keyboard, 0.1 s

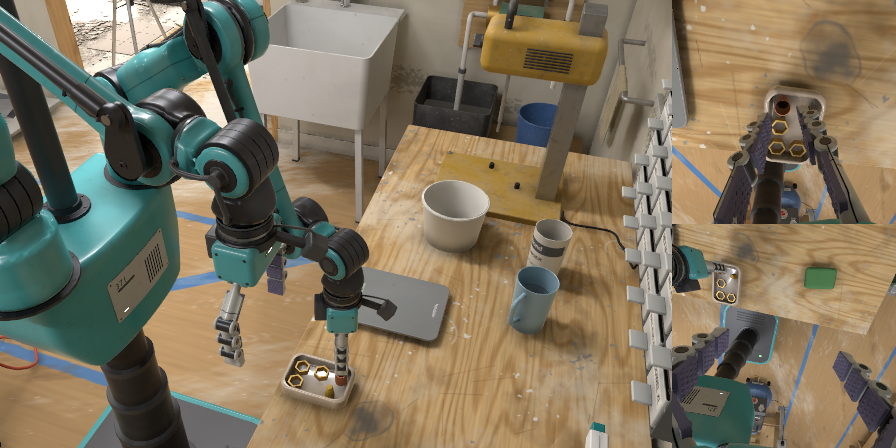R -100 592 525, 0 100 0, -33 0 -95, 116. L 13 891 713, 0 100 0, 2 0 -100, 33. Camera 974, 0 63 78, 100 0 0

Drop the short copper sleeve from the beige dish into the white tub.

L> f8
